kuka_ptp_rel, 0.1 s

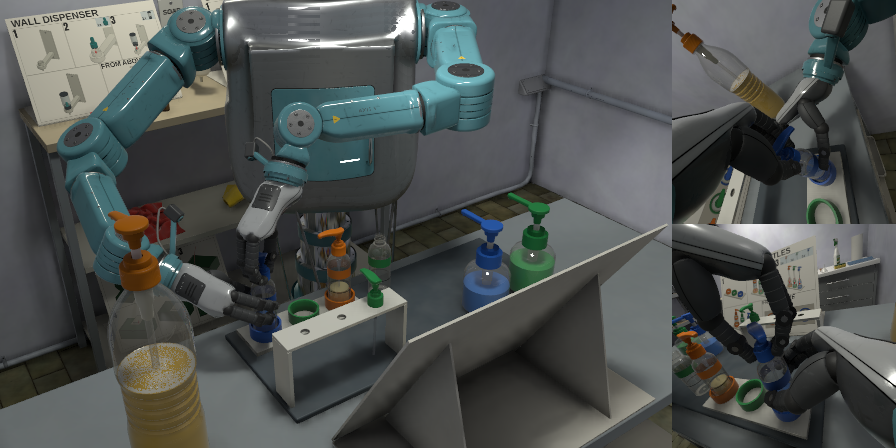R joints 61 39 -65 68 129 -52 -14, 537 -115 78, -41 73 -55, 87 50 1, 32, tips 15 22 124, 23 69 125, 6 70 125. L joints 91 1 -91 79 54 -66 57, 534 -111 133, 0 0 -100, -88 47 0, 14, tips 15 -30 124, 22 -61 125, 7 -59 125. Torso joints 311. Base. Camera 1445 -40 707, -88 4 -48, 6 100 -2

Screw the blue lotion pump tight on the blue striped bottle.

R: PTP_REL {A1 -0.07, A2 -0.09, A3 0.01, A4 -0.16, A5 0.01, A6 -0.02, A7 -0.12}
R: GRIP(17.1)
L: PTP_REL {A1 -0.32, A2 0.85, A3 0.58, A4 -2.31, A5 7.48, A6 4.06, A7 -14.39}
L: GRIP(0.3)
